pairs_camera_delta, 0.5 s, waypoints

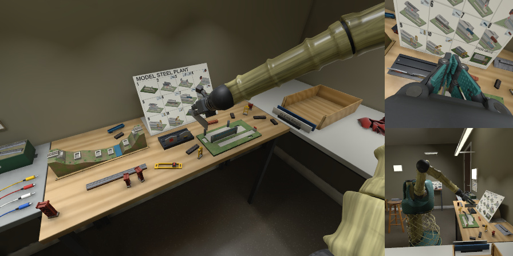R 19 -84 800, -38 9 92, 87 -30 39, 2. Base. Head -22 38. Camera 575, 0 -79 -61

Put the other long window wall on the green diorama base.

position x=+19 y=-3 z=+1 rotation rx=-0.3 ry=-16.8 rz=-12.8 grip=-2 | base forward=+0 left=+0 turn_left=+0.0
